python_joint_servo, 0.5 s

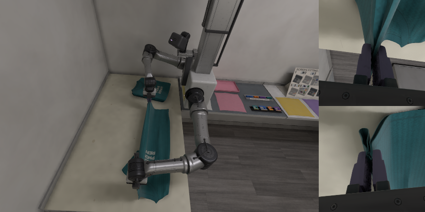R joints 107 3 -100 108 -76 76 11, 365 94 138, 0 0 -100, -100 0 0, 7. L joints 75 93 -70 81 90 -95 -101, 364 705 140, 0 0 -100, -100 0 0, 8. Torso joints 218. Base. Camera 297 921 935, -1 -69 -72, -100 -5 7
right.servo_j([1.870, 0.053, -1.751, 1.884, -1.326, 1.329, 0.200])
right.gripper.move(0.007)
left.servo_j([1.306, 1.622, -1.219, 1.420, 1.570, -1.657, -1.768])
left.gripper.move(0.008)
torso.move(0.218)
base.move(0.000, 0.000, 0.000)

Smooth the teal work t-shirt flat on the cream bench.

right.servo_j([1.977, 0.044, -1.650, 1.980, -1.209, 1.361, 0.307])
right.gripper.move(0.006)
left.servo_j([1.380, 1.738, -1.164, 1.517, 1.592, -1.792, -1.780])
left.gripper.move(0.007)
torso.move(0.216)
